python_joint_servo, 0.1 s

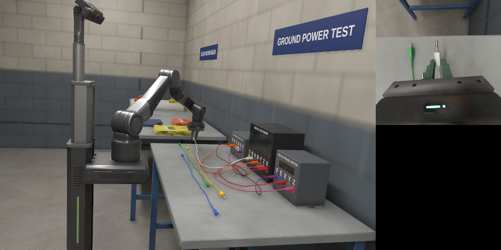R joints -52 65 48 17 53 -52, 516 573 902, -3 35 -94, 100 10 0, 17. Torso joints 512. Base. Camera 84 -1546 1370, 18 97 -17, 98 -17 7
arm.servo_j([-0.912, 1.136, 0.839, 0.302, 0.920, -0.912])
arm.gripper.move(0.017)
torso.move(0.512)
base.move(0.000, 0.000, 0.000)

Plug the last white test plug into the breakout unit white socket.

arm.servo_j([-0.903, 1.067, 0.898, 0.258, 0.902, -0.758])
arm.gripper.move(0.000)
